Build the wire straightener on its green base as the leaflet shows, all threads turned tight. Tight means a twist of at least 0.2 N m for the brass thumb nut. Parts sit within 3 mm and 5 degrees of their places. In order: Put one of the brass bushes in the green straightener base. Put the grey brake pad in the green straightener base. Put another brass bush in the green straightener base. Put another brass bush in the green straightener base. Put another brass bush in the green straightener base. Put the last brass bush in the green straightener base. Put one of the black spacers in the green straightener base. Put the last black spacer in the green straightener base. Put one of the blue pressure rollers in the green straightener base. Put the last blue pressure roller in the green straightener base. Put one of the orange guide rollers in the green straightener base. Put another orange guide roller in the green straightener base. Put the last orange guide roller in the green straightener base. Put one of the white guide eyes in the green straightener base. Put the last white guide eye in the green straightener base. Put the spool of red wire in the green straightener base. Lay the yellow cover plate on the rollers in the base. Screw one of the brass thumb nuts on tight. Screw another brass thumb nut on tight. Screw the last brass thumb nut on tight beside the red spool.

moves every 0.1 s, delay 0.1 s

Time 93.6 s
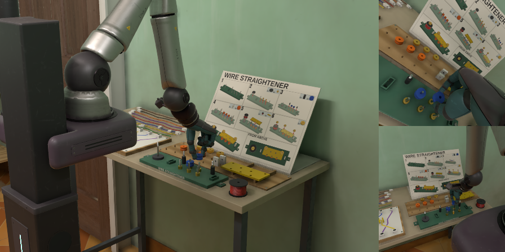C518 R508647625500600500569500572010t515528624i515564626m507544565r490542558l478541552e478509607

hold
hold
R501501500
R501502501
R501504501
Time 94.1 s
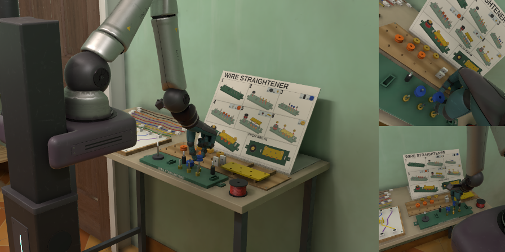C518 R508648625500600500570500572010t515528624i515564626m507544565r490542558l478541552e478510607

R500506500
R500510499
R500512499
R500515499
